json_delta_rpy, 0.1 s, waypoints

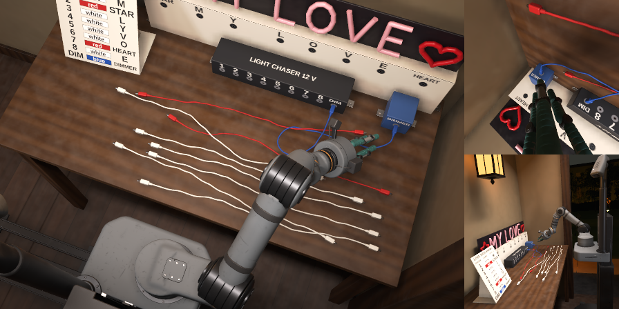R 604 -385 122, 69 -51 -52, -41 32 -86, 26. Base. Camera -74 -238 1522, 34 14 -93, 35 -94 -1

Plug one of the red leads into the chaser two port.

{"arm": {"position": {"x": 23.0, "y": 49.1, "z": 0.2}, "rotation": {"roll": 0.3, "pitch": 0.3, "yaw": -13.1}}, "base": {"forward": 0.0, "left": 0.8, "turn_left": 0.0}}
